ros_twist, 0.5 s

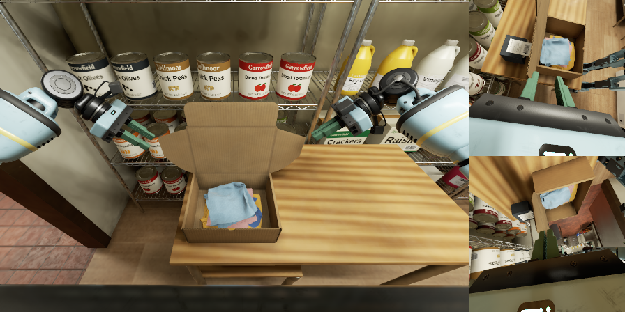R 538 -248 1110, -2 73 -68, -100 0 2, 3. L 516 256 1105, 3 -67 -74, -100 0 -4, 33. Base. Head 0 44. Camera 104 0 1440, 72 0 -69, 0 -100 0

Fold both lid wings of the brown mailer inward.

right_twist: {linear: {x: 0.098, y: -0.019, z: 0.003}, angular: {x: 0.10, y: 0.15, z: 0.00}}
right_gripper: {position: 0.007}
left_twist: {linear: {x: 0.074, y: 0.003, z: 0.003}, angular: {x: -0.10, y: 0.07, z: 0.00}}
left_gripper: {position: 0.033}
cmd_vel: {linear: {x: 0.000, y: 0.000}, angular: {z: 0.000}}
head: {pan: 0.00, tilt: 0.00}
